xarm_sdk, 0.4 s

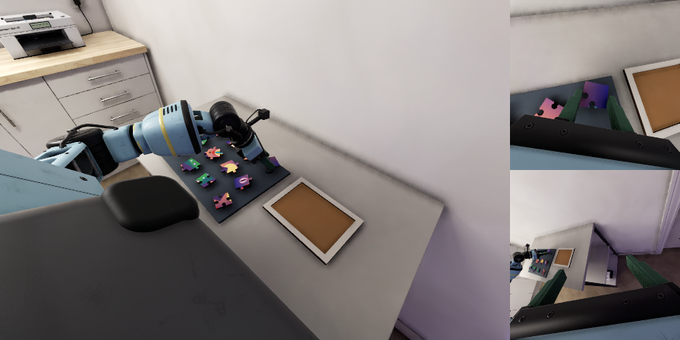R 360 -377 356, 62 46 -63, 31 -89 -34, 110. L 554 373 52, 51 -28 -81, -49 -87 0, 46. Base. Head 44 45. Camera 168 57 504, 51 49 -71, 70 -72 0
right.set_servo_cartesian([359.8, -376.8, 356.1, -151.7, -43.9, -1.1])
right.set_gripper_position(850)
left.set_servo_cartesian([554.2, 373.3, 52.1, -179.9, -35.7, -29.4])
left.set_gripper_position(353)
base.move(0.0, 0.0, 0.0)
head.move(44.0, 44.9)

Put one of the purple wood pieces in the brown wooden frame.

right.set_servo_cartesian([359.7, -376.9, 356.1, -151.7, -43.9, -1.1])
left.set_servo_cartesian([555.5, 361.6, 51.2, -179.9, -35.7, -20.3])
left.set_gripper_position(285)
base.move(-0.1, 0.1, 0.0)
